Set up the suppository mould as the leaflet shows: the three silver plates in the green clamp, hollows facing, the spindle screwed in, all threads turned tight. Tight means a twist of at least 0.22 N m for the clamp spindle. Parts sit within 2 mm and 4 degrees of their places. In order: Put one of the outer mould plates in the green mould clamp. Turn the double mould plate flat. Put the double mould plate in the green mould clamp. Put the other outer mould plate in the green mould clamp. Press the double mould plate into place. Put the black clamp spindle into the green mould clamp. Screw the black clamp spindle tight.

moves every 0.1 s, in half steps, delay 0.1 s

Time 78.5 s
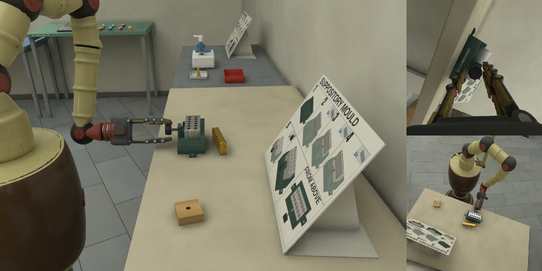C526 R465623506600500499501428569043e405522529

R498498495395500499477
R499498497418500499500
R499498497442500500500
R498496499471500499500
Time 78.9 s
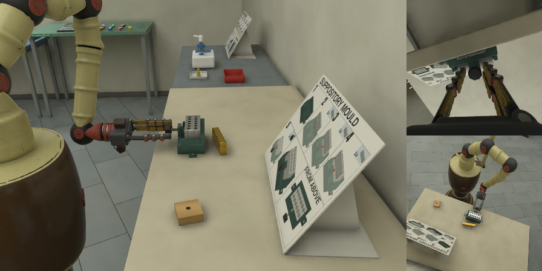C526 R465623506600500500501482598043e406523530

R497496496491500500500
hold
hold
hold
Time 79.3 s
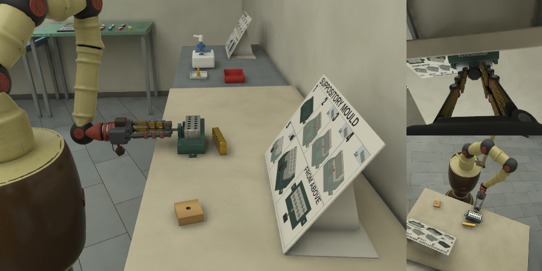C526 R465623506600500500500496600032e406522531

hold
R499496497545500500500
R499496497589500500500
R500496496609500501500
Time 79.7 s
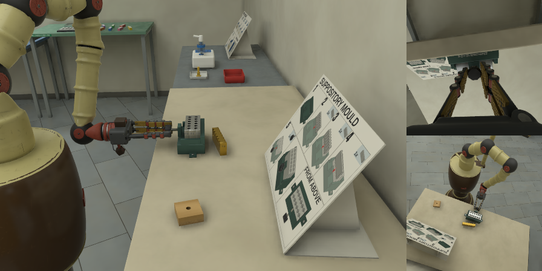C526 R465623506600500500500484599032e406522530

R500496496610500499500
R498496495610500499500
R499498493610500499500
R499498493610500499500
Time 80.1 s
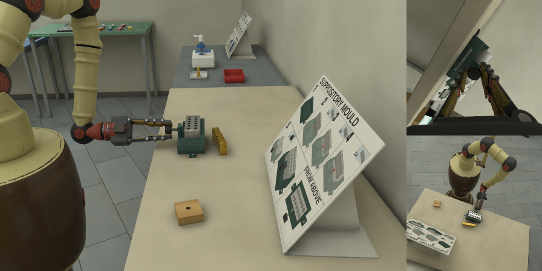C526 R465622507600500500500418557032e405521528

R499498493609500501500
R500500491611500502500
R500502491611500502500
R500502491611502502500
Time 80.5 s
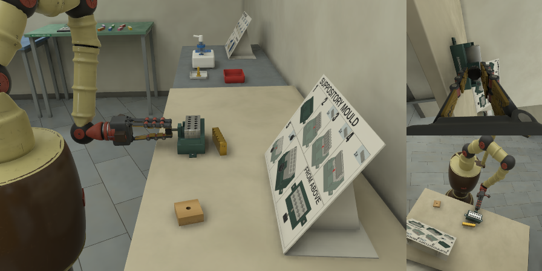C526 R466622507600500501500402480032e404520524

R499504493610502503500
R499504493608502503500
R499504493608500503500
R499504493610500503500
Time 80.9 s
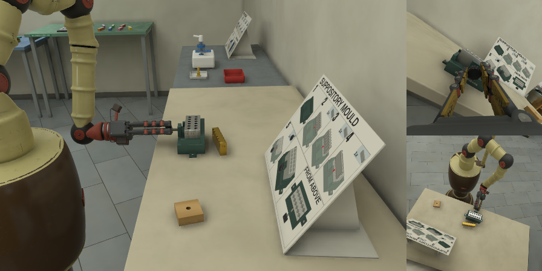C526 R466622507600498500499447415032e403520521

R498504495612500504500
R500504496609500505500
R499504497609498505500
R499504497610498503500
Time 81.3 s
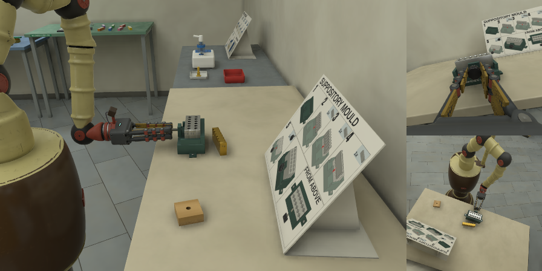C526 R466622506600498499500524403031e401520516

R499504497610498503500
R499502497610498503500
R498502499610498503500
R498502499611498502500
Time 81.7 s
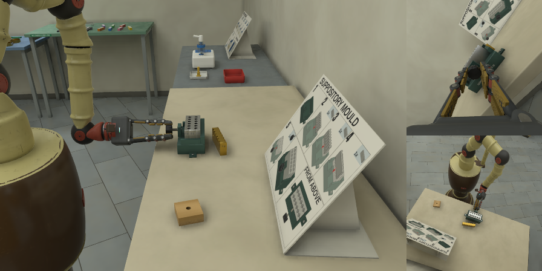C526 R466622506600499499500587450031e399519511

R498502499611498502500
R498500499609498501500
R498500499609498501500
R498500499612498500500
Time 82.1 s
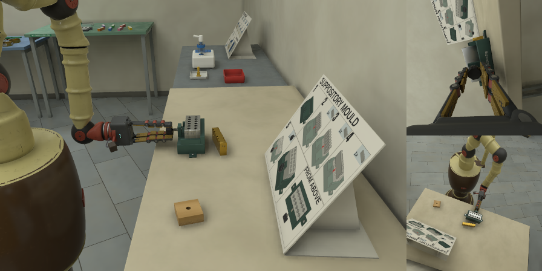C526 R466622506600500499500596528031e396519505

R498498499607498500512
R498498499585498500500
R498498499558498500500
R498496499530500499500
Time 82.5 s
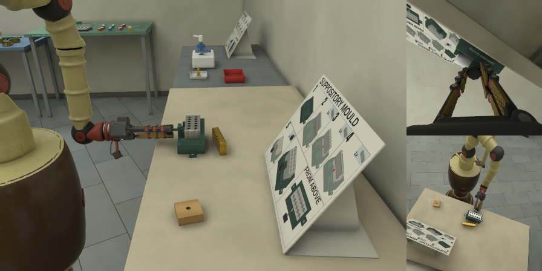C526 R466623506600500499501548588031e393519499

hold
R497498496502500501500
hold
R499496497
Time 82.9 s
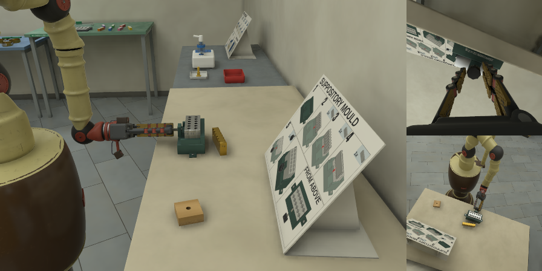C526 R466623506600500499501540592043e393519499

hold
hold
hold
R499498497455500500500
R499498497411500500500
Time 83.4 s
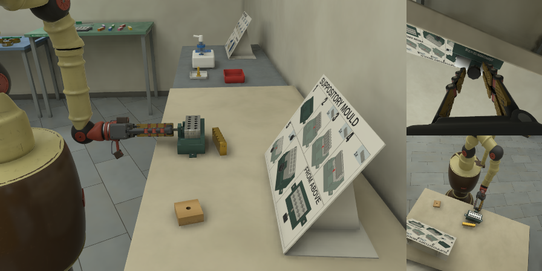C526 R466623506600500499501543590043e393519500

R499498497391500499500
R499496497392500497500
R499496497392500497500
R499496497391500499500
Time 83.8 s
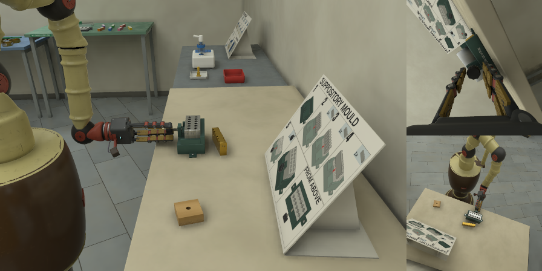C526 R466623506600500499500591542043e396519504

R499498497391500499500
R498498499391500499500
R498498499391500499500
R499496497392500497500
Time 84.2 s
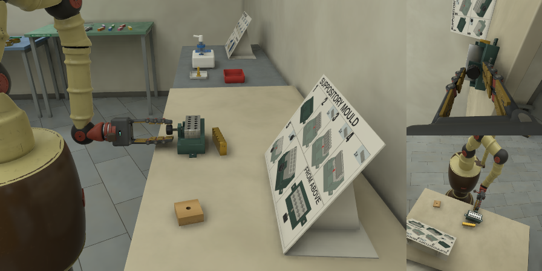C526 R466623506600500500500593464043e398519510

R497496496392500497500
R499498497391500499500
R499498497391500499500
R499498497392500497500
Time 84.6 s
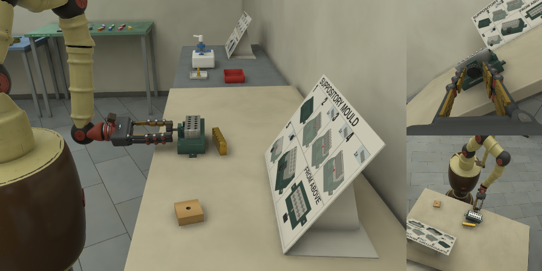C526 R466623506600500500500528404043e401519516

R499496497392500497500
R498496499391502499500
R499496497391502499500
R499498497393500500500
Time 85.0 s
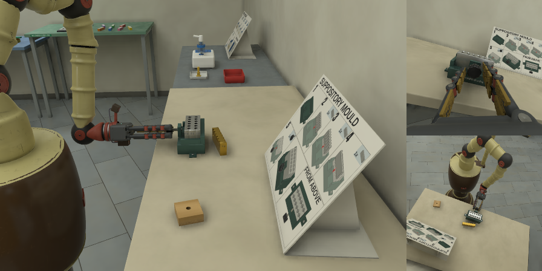C526 R466623506600500499500459409043e402520519

R499498497393500500500
R499498497391500499500
R499496497391500499500
R499496497391500499500
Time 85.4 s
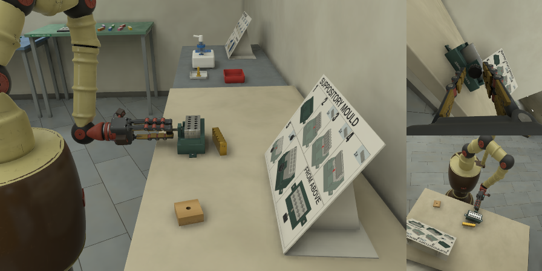C526 R466623506600500499500403476043e405521524

R497496496391500499500
R497498496392500497500
R498498499394500498500
R499498497393500500500
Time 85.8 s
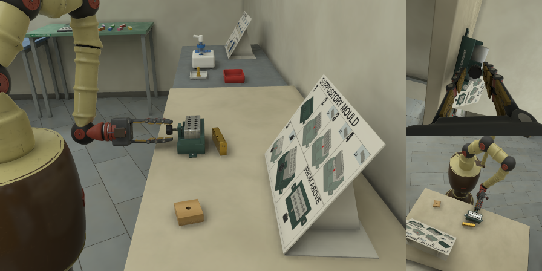C526 R466623506600500499500415553043e406522528

R499496497391500499500
R499496497395500499477
R499496497416500498500
R499498497442500500500
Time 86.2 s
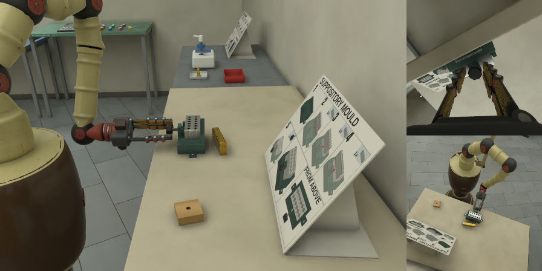C526 R466623506600500500500469595043e407522529

R499498497471500499500
R499496497491500500500
hold
hold
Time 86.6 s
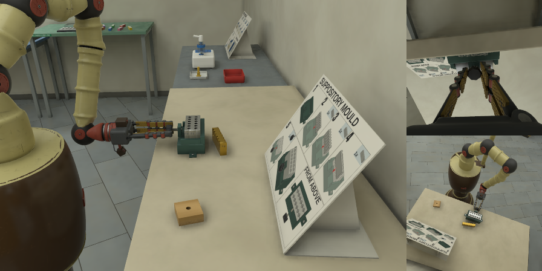C526 R466623506600500500500496600032e407522530

hold
hold
R497496496545500500500
R499496497589500500500
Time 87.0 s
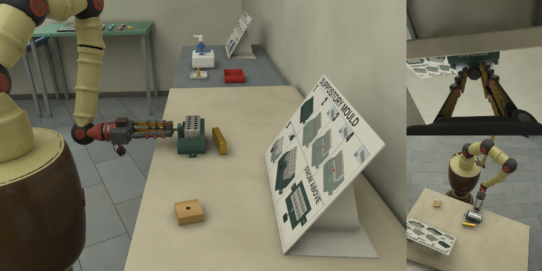C526 R466623506600500500500492600032e407522530

R497496496609500501500
R498496495612500500500
R498496495612500500500
R499498493609500501500
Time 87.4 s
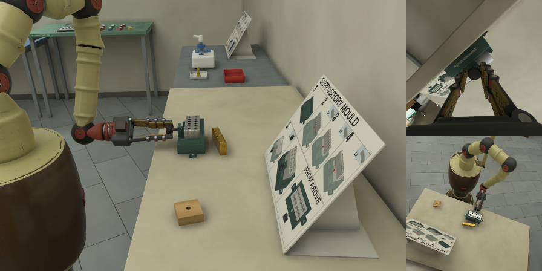C526 R466623507600500500500431572032e406522528

R499498493609500501500
R497500492612500500500
R497500492612502500500
R497500492609502501500
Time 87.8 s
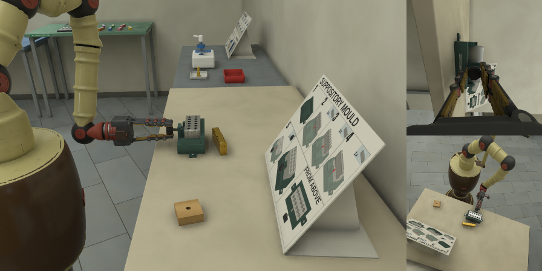C526 R466622507600500501500400500032e405521525

R497502492608502503500
R497502492611500502500
R497504492611500502500
R499504493610502503500
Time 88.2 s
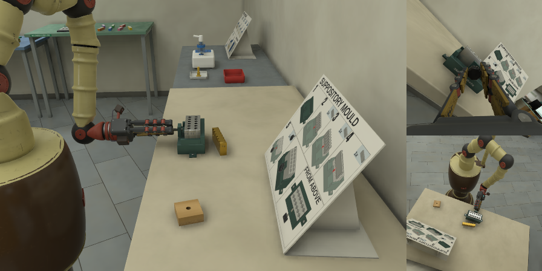C526 R467622507600499500500431428032e404520521

R498504495609500505500
R498504495610500503500
R498506495610500503500
R497504496610498503500
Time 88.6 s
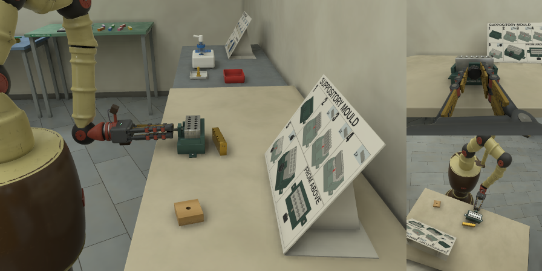C526 R467622506600498500500505400031e402520517

R497504496612498504500
R497504496612498504500
R498502499610498503500
R498502499610498503500
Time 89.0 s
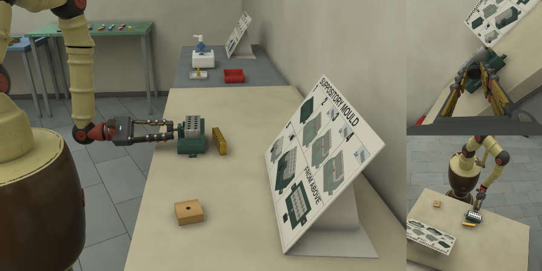C526 R467622506600499499500582442031e399519511

R498502499611496502500
R498502499611496502500
R498500499609498501500
R497500501609498501500
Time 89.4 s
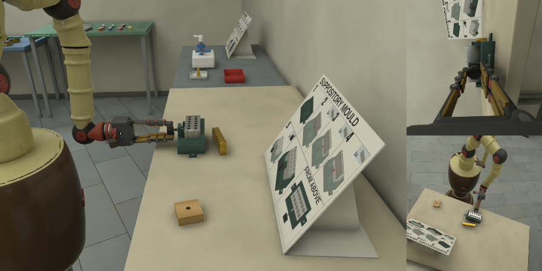C526 R467622506600500499500600509031e398519506

R497498501612498500500e490502479
R497498501607498500512
R496498498585498500500
R496496498558500500500
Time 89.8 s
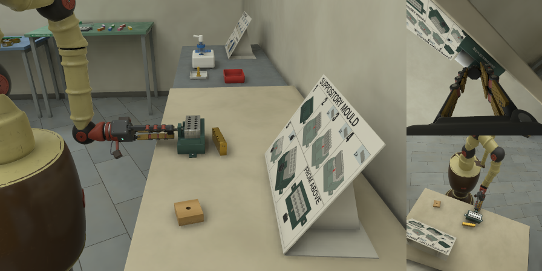C526 R467623506600500499501557582031e395519500

R496496498531500500500
hold
hold
hold
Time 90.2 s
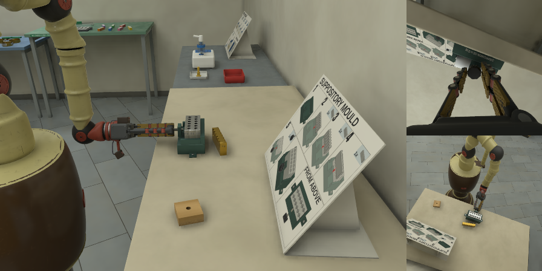C526 R467622506600500499501540592043e394519499

hold
hold
hold
R498498499455500500500
R498498499411500500500
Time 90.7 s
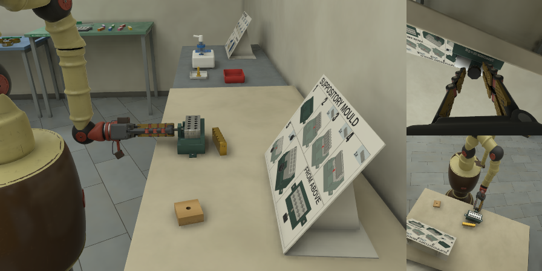C526 R467623506600500499501540592043e394519499

R499498497393500500500
R499496497392500497500
R499496497392500497500
R499498497391500499500
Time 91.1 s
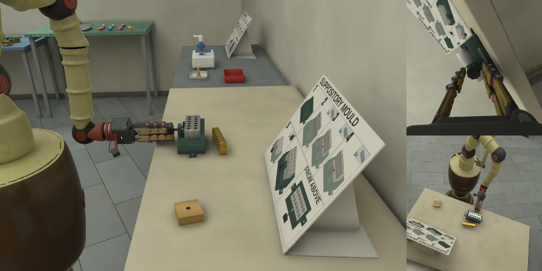C526 R467623506600500500500594533043e397519506

R499498497391500499500
R499496497391500499500
R499496497391500499500
R499496497392500497500
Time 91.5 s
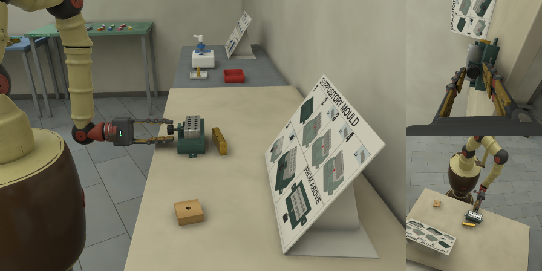C526 R467623506600501500499593464043e399519510

R499498497392500497500
R498498499391500499500
R498498499391500499500
R499496497391500499500
